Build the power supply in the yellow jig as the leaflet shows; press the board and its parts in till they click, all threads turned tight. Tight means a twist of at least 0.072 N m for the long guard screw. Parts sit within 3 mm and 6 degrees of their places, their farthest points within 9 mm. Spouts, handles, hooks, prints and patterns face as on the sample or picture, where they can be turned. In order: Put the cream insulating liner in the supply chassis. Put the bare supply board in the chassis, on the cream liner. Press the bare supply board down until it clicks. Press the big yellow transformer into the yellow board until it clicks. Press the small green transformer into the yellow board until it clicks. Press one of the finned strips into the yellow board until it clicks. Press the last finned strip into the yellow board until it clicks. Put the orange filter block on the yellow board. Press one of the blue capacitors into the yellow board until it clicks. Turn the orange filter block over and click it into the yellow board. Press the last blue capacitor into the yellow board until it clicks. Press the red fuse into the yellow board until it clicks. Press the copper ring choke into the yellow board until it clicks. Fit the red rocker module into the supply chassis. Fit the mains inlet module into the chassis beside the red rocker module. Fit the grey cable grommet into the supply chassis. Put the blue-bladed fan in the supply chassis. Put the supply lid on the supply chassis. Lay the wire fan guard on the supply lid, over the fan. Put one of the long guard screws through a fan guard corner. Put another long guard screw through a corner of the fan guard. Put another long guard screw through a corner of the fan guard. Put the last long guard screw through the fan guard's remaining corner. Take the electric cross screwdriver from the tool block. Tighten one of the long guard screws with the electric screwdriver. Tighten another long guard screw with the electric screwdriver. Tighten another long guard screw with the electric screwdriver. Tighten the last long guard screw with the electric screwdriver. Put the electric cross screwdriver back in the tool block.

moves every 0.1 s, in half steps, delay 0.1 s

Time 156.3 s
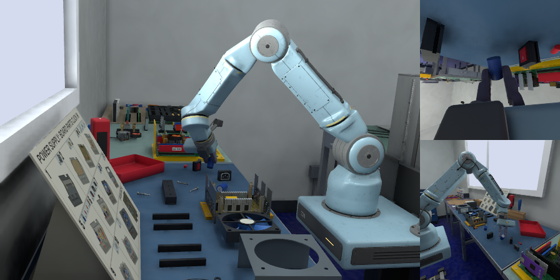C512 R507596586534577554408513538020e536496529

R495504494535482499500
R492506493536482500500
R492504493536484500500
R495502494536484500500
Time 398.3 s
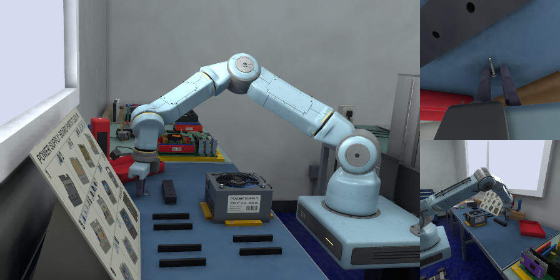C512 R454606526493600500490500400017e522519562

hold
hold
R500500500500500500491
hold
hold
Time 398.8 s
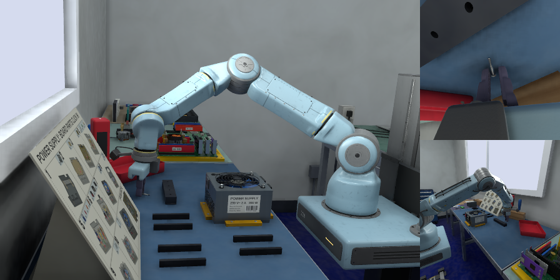C512 R454606526493600500490500401010e522519562

R500500500500500500497
hold
hold
hold
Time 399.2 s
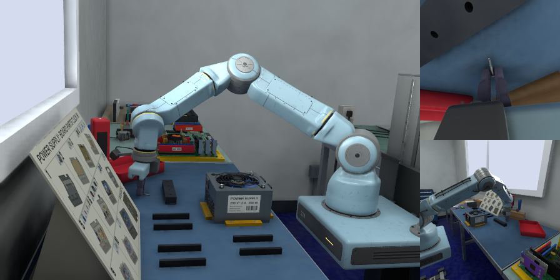C512 R454606526493600500490500401008e522519562

hold
R509480500500504500500
R517462503500506500500
R520462504500506500500
R518478505500506500500
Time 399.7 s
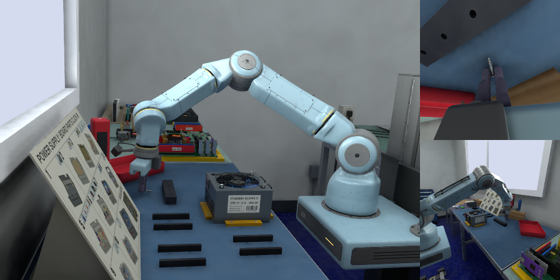C512 R456602527493600501488500401008e524516562

R525484506500510500500
R537482507500514500500e525472515
R552486510500518500500
R562492512500522500500
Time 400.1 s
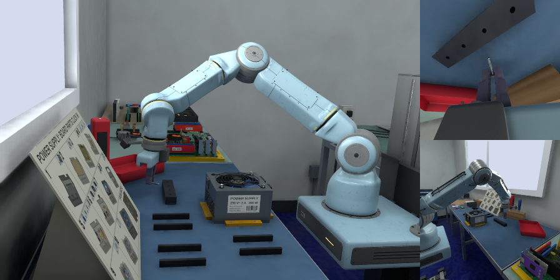C512 R460598528493600501482500402008e528510564

R554496510500518500500
R535500508499512498500
R532504507499512498500
R542504509500514500500
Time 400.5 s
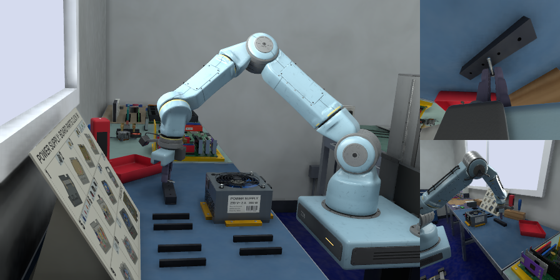C512 R472596530494600502468500405008e535503566

R557508512500520500500
R570512515502524499500
R562514512502522499500
R546512509500516500500
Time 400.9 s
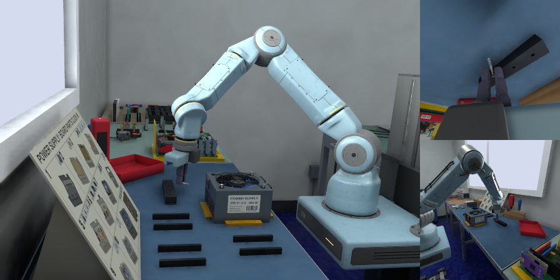C512 R484598532494600503455500411008e541497567

R532512507500512500500
R528512507500510500500e507496505
R532516507500510500500
R535520508500512500500
